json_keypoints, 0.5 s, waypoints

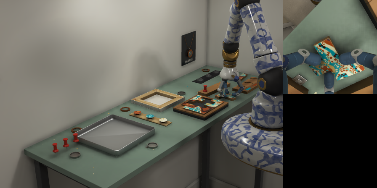R 342 -285 10, 0 1 -100, 98 19 0, 33, tips 0 -24 132, 22 13 133, -21 11 133. Base. Camera -371 1573 804, 51 -78 -37, -84 -53 -3
{"arm": {"points": [342.8, -286.3, 129.7, 316.4, -290.2, 9.8, 368.5, -279.9, 9.7], "thumb": [0.0, -24.4, 132.2], "index": [22.4, 12.9, 133.0], "middle": [-21.0, 10.6, 132.9]}, "base": [0.0, 0.0, 0.000]}

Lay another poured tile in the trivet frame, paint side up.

{"arm": {"points": [343.0, -286.1, 145.5, 323.6, -288.9, 25.6, 361.4, -281.4, 25.5], "thumb": [0.0, -21.9, 130.9], "index": [16.4, 9.8, 130.3], "middle": [-16.1, 9.8, 130.2]}, "base": [0.0, -0.1, 0.000]}
